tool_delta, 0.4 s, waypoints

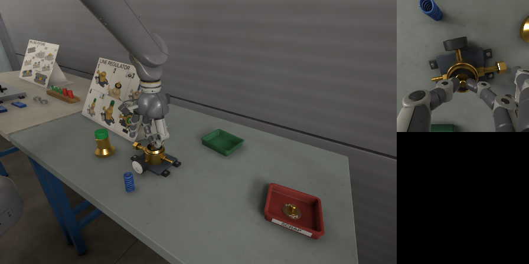R -130 353 559, 0 100 0, -69 0 72, 8, tips 0 -17 176, 30 95 176, 0 14 178, -30 94 177. Base. Camera 441, 3 49 87, 100 -5 0

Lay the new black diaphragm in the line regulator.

R500500503500500506492t500510496i500501500m500481492r500500500 B500500500
